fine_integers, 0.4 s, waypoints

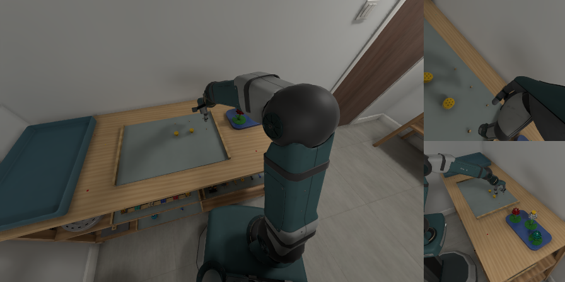R 565 282 103, 0 0 -100, 88 47 0, 29, tips 15 16 124, 15 77 125, 6 44 74. Camera 14 181 615, 60 6 -80, 10 -99 0
56537,28210,10255,16177,26892,-24,2928,1496,1613,12442,1510,7720,12518,614,4362,7406

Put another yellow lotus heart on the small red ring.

52654,34572,6002,14487,27840,-39,2925,1506,1622,12444,1511,7721,12516,614,4372,7408
